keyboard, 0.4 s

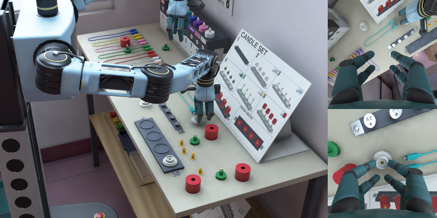R 139 985 1423, 0 100 0, -9 0 100, 23, tips 19 -20 130, 19 19 131, -19 12 129, -19 -13 129. L 50 746 1581, 0 100 0, -28 0 -96, 34, tips 19 25 131, 19 -25 131, -19 -25 131, -19 25 131. Base. Camera 1015, 0 56 83, 100 0 0

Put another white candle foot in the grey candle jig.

R> a47 r21 s59 x16 thumb 0 1 0 index 0 -1 -1 ring 0 1 -1 L> s1
